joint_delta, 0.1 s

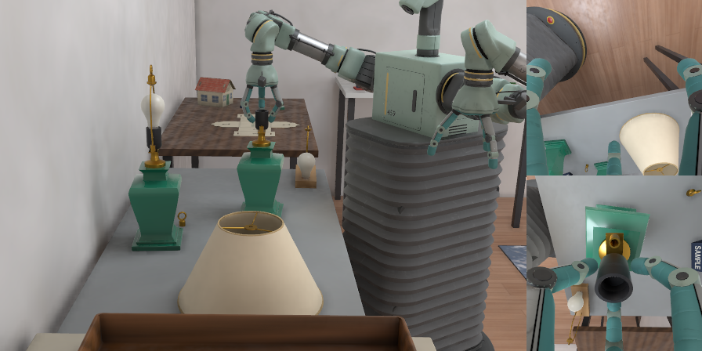R joints 118 38 -102 104 -103 110 -92, 466 -177 1015, 0 0 -100, 51 -86 0, 43, tips 0 -30 146, 26 15 147, -26 15 146. L joints 122 85 -87 122 -140 163 46, 289 438 1037, 0 0 -100, 22 97 0, 142, tips 0 82 147, 71 -41 147, -71 -41 147. Torso joints 277. Base. Camera 1379 1426 1421, -47 -83 -30, -87 50 1

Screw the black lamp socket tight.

R514496478499518482168491t500503500i496498500m503498500 B500500500
